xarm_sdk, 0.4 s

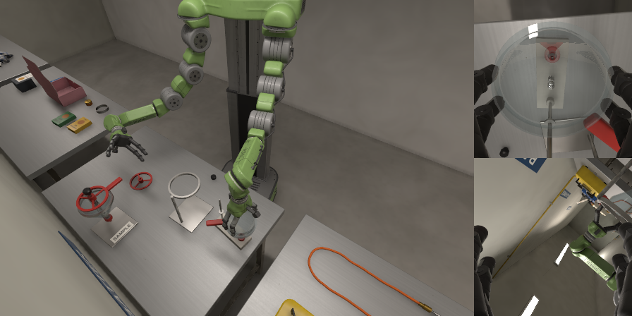R 616 -291 308, 58 82 0, -62 44 -65, 126, tips 19 -74 147, 18 74 147, -18 74 147, -18 -74 147. L 662 259 186, 1 0 -100, 94 -34 1, 106, tips 20 61 147, 18 -60 147, -18 -60 147, -18 61 147. Base. Camera 1114 478 1073, -62 -30 -73, -40 92 -4
right.set_servo_cartesian([615.9, -291.1, 308.2, -90.3, 49.5, -35.3])
right.set_gripper_position(850)
right.move_thumb(18.8, -73.7, 147.0)
right.move_index(18.4, 74.1, 146.9)
right.move_middle(-18.4, 74.1, 146.8)
right.move_ring(-18.4, -73.9, 146.8)
left.set_servo_cartesian([661.7, 258.9, 186.3, 179.4, -0.1, 70.0])
left.set_gripper_position(712)
left.move_thumb(19.8, 61.3, 147.4)
left.move_index(18.4, -60.3, 146.7)
left.move_middle(-18.4, -60.4, 146.7)
left.move_ring(-18.4, 61.2, 146.6)
base.move(0.0, 0.0, 0.0)

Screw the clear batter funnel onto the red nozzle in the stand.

right.set_servo_cartesian([616.9, -290.9, 307.7, -90.3, 49.5, -35.4])
right.move_thumb(18.8, -73.6, 147.0)
right.move_ring(-18.4, -73.0, 146.7)
left.set_servo_cartesian([660.2, 259.0, 190.2, 179.2, 0.1, 33.8])
left.set_gripper_position(612)
left.move_thumb(18.8, 7.7, 141.3)
left.move_index(18.4, 16.9, 123.8)
left.move_middle(-15.4, 17.6, 123.7)
left.move_ring(-18.4, -16.6, 123.5)
base.move(-0.1, -0.1, 0.0)
